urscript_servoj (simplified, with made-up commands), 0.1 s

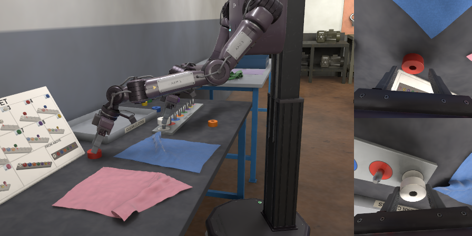R joints 18 4 -54 91 -5 -86 59, 456 65 856, 35 0 -94, 0 100 0, 54. L joints 39 13 -5 46 -19 -54 24, 722 313 841, 46 5 -89, -11 99 0, 67. Torso joints 803. Base. Camera 517 1521 1280, -8 -96 -28, -100 9 -3
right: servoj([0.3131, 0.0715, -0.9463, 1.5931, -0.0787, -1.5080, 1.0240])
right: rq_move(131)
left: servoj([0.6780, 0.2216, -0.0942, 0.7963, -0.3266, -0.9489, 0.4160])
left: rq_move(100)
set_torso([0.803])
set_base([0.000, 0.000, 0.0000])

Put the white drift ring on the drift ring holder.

right: servoj([0.3137, 0.0754, -0.9618, 1.5546, -0.0704, -1.4697, 1.0307])
right: rq_move(153)
left: servoj([0.6979, 0.2114, -0.1241, 0.7271, -0.2721, -0.9013, 0.4152])
